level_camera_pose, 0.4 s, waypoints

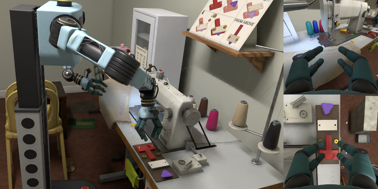R 86 641 1055, 12 95 -30, -93 0 -38, 31, tips 19 -24 131, 19 24 131, -19 24 131, -19 -24 131. L -175 642 1536, 94 26 -21, -22 0 -98, 36, tips 19 26 131, 19 -26 131, -19 -26 131, -19 26 131. Base. Camera 738, 3 39 92, 100 -8 0
R521660514512595470407500462031t500500500i500500500m500500500r500500500 L456661634594526479478500402036t500500500i500500500m500500500r500500500 B500500500

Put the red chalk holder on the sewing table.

R520670511512595470407500462031 L456661634594526479478500402037
